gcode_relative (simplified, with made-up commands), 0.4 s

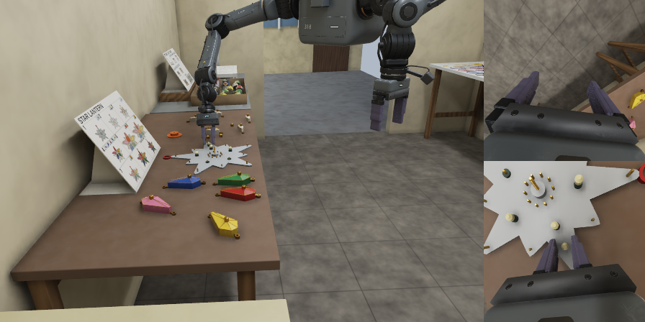R 463 -282 27, 23 34 -91, 82 -57 0, 28. L 300 450 244, 0 0 -100, 100 0 0, 94. Base. Camera 1183 987 545, -53 -75 -39, -81 59 -4

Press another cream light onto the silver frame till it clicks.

T1 G91 G1 X-0.8 Y-0.9 Z-3.4 A-16.9 B11.5 C-1.6 S28.1
